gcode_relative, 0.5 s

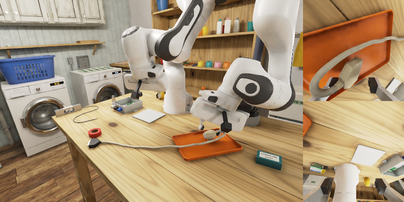R 300 -339 163, -33 -8 -94, 26 -97 -1, 80. L 251 -70 49, 24 -31 -92, 55 -74 39, 55. Camera 811 155 383, -69 -65 -33, -67 74 -7

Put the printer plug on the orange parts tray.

T2 G91 G1 X-15.7 Y7.5 Z17.9 A0.0 B-0.2 C-0.3 S79.8
